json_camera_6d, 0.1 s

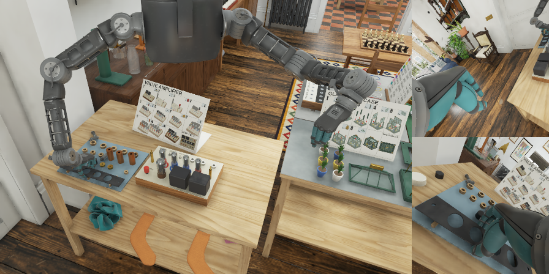R -571 164 1487, -2 76 65, 33 -61 72, 48, tips 15 14 124, 24 78 125, 6 78 125, -10 42 57. L 368 18 1016, -8 79 61, 77 -35 54, 4, tips 15 -33 124, 16 -61 125, 7 -43 74, -10 -40 66. Base. Camera 1936, 3 -77 -63
{"right": {"position": [-0.571, 0.164, 1.487], "rotation": [-0.943, -0.230, 0.242, 0.333, -0.609, 0.720], "gripper": 0.048, "thumb": [0.015, 0.014, 0.124], "index": [0.024, 0.078, 0.125], "middle": [0.006, 0.078, 0.125], "ring": [-0.010, 0.042, 0.057]}, "left": {"position": [0.368, 0.018, 1.016], "rotation": [-0.636, -0.511, 0.578, 0.768, -0.346, 0.539], "gripper": 0.004, "thumb": [0.015, -0.033, 0.124], "index": [0.016, -0.061, 0.125], "middle": [0.007, -0.043, 0.074], "ring": [-0.010, -0.040, 0.066]}, "base": [0.000, 0.000, 0.000]}

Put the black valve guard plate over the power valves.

{"right": {"position": [-0.571, 0.148, 1.473], "rotation": [-0.943, -0.230, 0.242, 0.334, -0.609, 0.720], "gripper": 0.034, "thumb": [0.017, 0.041, 0.118], "index": [0.022, 0.063, 0.123], "middle": [0.006, 0.064, 0.122], "ring": [-0.010, 0.042, 0.056]}, "left": {"position": [0.368, 0.017, 1.015], "rotation": [-0.636, -0.511, 0.578, 0.768, -0.346, 0.539], "gripper": 0.005, "thumb": [0.015, -0.033, 0.124], "index": [0.015, -0.060, 0.125], "middle": [0.007, -0.043, 0.074], "ring": [-0.010, -0.040, 0.066]}, "base": [0.000, 0.000, 0.000]}
